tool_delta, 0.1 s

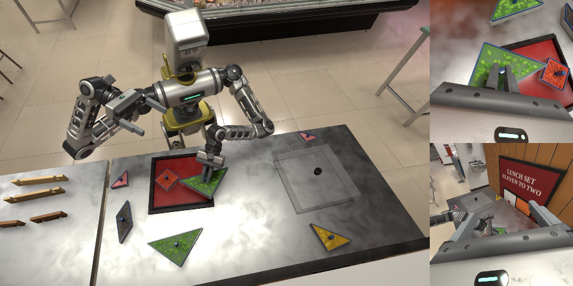R -197 475 427, 87 26 -41, -37 -20 -91, 110. L -51 817 394, -24 76 -60, -93 0 37, 13. Base. Camera 1782, -1 81 58, 100 1 0

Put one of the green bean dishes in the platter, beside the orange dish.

R500500500 L486550487496500504487 B500500500
